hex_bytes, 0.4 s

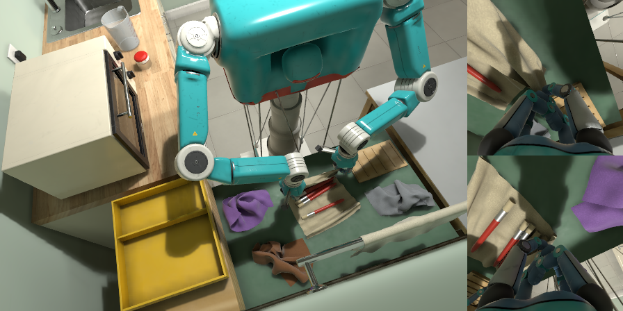R 74 960 342, 0 100 0, -41 0 91, 0, tips 0 -4 120, -17 0 78, 0 7 122, 11 0 101. L 259 969 434, 1 100 0, -46 1 89, 0, tips 0 3 119, -18 0 77, 0 -9 123, 11 0 98. Base. Camera 1773, -12 88 46, 99 14 0

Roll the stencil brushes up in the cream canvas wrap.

80A85F767800800800FFF8008008008008008008008008008008008007F383575E800800800FFF800800800800800800800800800800800800800800800
